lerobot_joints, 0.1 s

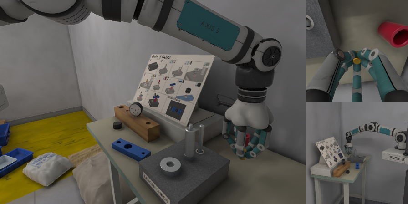R joints 6 71 41 0 65 35, 807 -78 71, 5 0 -100, 75 -66 4, 12, tips 0 -14 148, 13 -4 146, 9 11 148, -8 11 148, -13 -4 148. Torso joints 720. Camera 470 -358 342, 26 91 -32, 96 -29 -2
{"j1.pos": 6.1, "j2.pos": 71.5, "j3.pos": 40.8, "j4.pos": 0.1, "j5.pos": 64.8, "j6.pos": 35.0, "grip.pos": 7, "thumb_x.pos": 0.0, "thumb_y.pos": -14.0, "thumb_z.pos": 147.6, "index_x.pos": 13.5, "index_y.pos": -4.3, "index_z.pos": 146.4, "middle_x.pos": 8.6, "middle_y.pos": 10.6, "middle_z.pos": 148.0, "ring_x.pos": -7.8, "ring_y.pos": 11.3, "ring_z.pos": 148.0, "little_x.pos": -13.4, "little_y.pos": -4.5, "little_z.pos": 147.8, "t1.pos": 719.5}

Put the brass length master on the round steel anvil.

{"j1.pos": 6.0, "j2.pos": 64.2, "j3.pos": 51.3, "j4.pos": -0.1, "j5.pos": 58.2, "j6.pos": 35.1, "grip.pos": 0, "thumb_x.pos": 0.0, "thumb_y.pos": -3.0, "thumb_z.pos": 141.5, "index_x.pos": 1.5, "index_y.pos": -0.3, "index_z.pos": 139.4, "middle_x.pos": -2.4, "middle_y.pos": -2.4, "middle_z.pos": 139.0, "ring_x.pos": 0.3, "ring_y.pos": -2.6, "ring_z.pos": 139.0, "little_x.pos": 2.6, "little_y.pos": 0.5, "little_z.pos": 138.8, "t1.pos": 719.4}
